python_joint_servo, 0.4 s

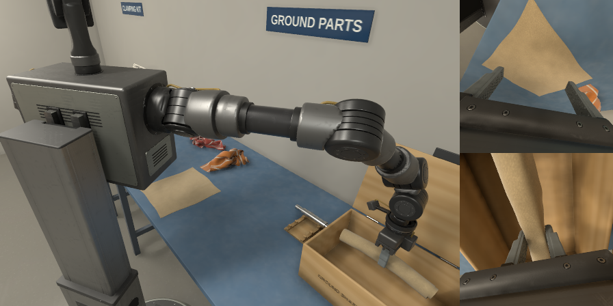R joints 50 100 -99 70 -45 21 -169, 150 -808 145, 1 0 -100, 84 -54 0, 31. L joints 79 38 -113 119 -42 -15 70, 398 131 129, 0 -42 -91, 100 -1 0, 110. Torso joints 913. Base. Camera -505 -580 803, 82 30 -49, 34 -94 -1
right.servo_j([0.878, 1.747, -1.729, 1.223, -0.780, 0.366, -2.951])
right.gripper.move(0.031)
left.servo_j([1.383, 0.657, -1.978, 2.078, -0.727, -0.258, 1.222])
left.gripper.move(0.110)
torso.move(0.913)
base.move(0.000, 0.000, 0.000)

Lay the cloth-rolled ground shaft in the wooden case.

right.servo_j([0.814, 1.624, -1.921, 1.147, -0.506, 0.409, -2.811])
right.gripper.move(0.022)
left.servo_j([1.382, 0.660, -1.979, 2.078, -0.725, -0.258, 1.218])
base.move(0.000, 0.000, 0.001)
